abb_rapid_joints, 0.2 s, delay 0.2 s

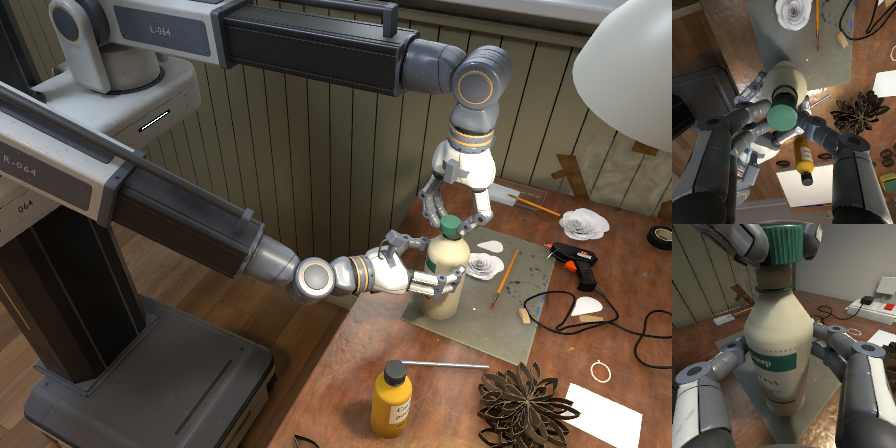R joints -14 63 177 113 -35 -33, 731 139 136, 67 72 -17, 73 -68 0, 62, tips 0 -44 145, 12 34 147, -12 34 146. L joints -3 92 263 0 -92 166, 731 137 224, -1 0 -100, 96 -28 -1, 23, tips 0 20 144, 12 -21 146, -12 -20 146. Torso joints 686. Camera 830 -484 750, -33 67 -66, 90 44 0
T_ROB_R: MoveAbsJ [-14.5,63.3,176.6,112.5,-35.1,-33.1], vmax, fine, tool0;
T_ROB_R: g_MoveTo 61.5;
T_ROB_R: Set_thumb [0.0,-44.2,145.2];
T_ROB_R: Set_index [11.5,34.4,146.6];
T_ROB_R: Set_middle [-11.5,34.4,146.5];
T_ROB_L: MoveAbsJ [-2.7,92.0,263.0,0.2,-92.5,166.2], vmax, fine, tool0;
T_ROB_L: g_MoveTo 23.3;
T_ROB_L: Set_thumb [0.0,20.2,144.4];
T_ROB_L: Set_index [11.5,-20.9,146.3];
T_ROB_L: Set_middle [-11.5,-19.5,146.2];
Set_torso [686.2];

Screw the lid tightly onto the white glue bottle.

T_ROB_R: MoveAbsJ [-14.5,63.3,177.1,112.5,-35.0,-33.2], vmax, fine, tool0;
T_ROB_R: g_MoveTo 46.5;
T_ROB_R: Set_thumb [0.0,-6.9,135.4];
T_ROB_R: Set_index [11.5,3.7,138.2];
T_ROB_R: Set_middle [-11.5,4.8,138.4];
T_ROB_L: MoveAbsJ [-2.6,91.3,263.6,0.3,-91.8,166.2], vmax, fine, tool0;
T_ROB_L: g_MoveTo 8.2;
T_ROB_L: Set_thumb [0.0,-6.8,131.4];
T_ROB_L: Set_index [11.5,4.3,134.9];
T_ROB_L: Set_middle [-11.5,4.5,135.2];
